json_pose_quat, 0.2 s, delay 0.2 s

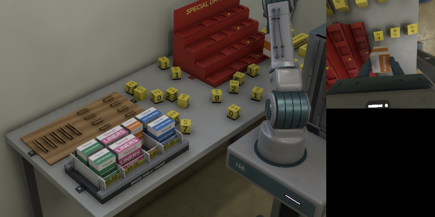R -457 -410 143, 0 0 -100, 11 99 0, 49. Base. Camera 1174 622 1115, -56 -59 -58, -72 69 0
{"arm": {"position": [-0.457, -0.410, 0.143], "rotation": [0.002, -0.054, -0.999, 0.001], "gripper": 0.049}, "base": [0.000, 0.000, 0.000]}

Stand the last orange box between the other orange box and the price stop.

{"arm": {"position": [-0.373, -0.402, 0.179], "rotation": [0.006, -0.050, -0.999, -0.001], "gripper": 0.047}}
